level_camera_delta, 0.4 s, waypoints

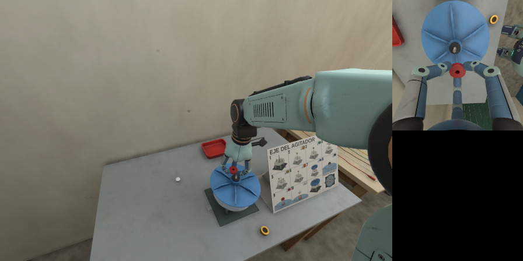R 142 468 368, 1 100 1, -26 1 -97, 27, tips 0 -21 146, 18 10 146, -20 11 147. Base. Camera 721, 0 61 79, 100 0 0

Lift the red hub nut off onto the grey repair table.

R434547457500521501485t500512495i484494492m518490490 B500500500
